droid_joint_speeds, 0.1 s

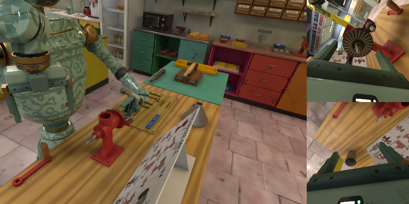R joints 136 58 -114 112 -104 114 -137, 410 -287 340, 0 0 -100, 50 87 0, 110. L joints 29 32 -42 94 144 -61 34, 428 24 152, 1 -100 0, -26 0 -96, 105. Torso joints 373. Base. Camera 799 -523 622, -32 80 -51, 90 43 10

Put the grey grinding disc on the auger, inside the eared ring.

[0.00, 0.00, 0.00, 0.00, 0.00, 0.00, 0.00, 0.00, -0.11, 0.35, 0.17, 0.08, 0.24, -0.24, 0.00, 0.05, 0.000, 0.000, 0.000, 0.00]
